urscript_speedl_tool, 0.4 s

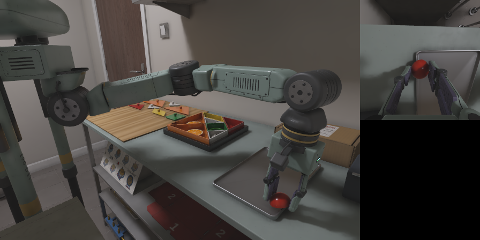R 211 329 388, -7 99 8, -66 -11 75, 39. Base. Camera 369, -2 33 94, 100 6 0

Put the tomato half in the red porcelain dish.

speedl(in_tool([-0.053, 0.073, -0.113, 0.08, 0.03, -0.48]), a=5)
rq_move(174)
set_base([0.000, 0.000, 0.000])
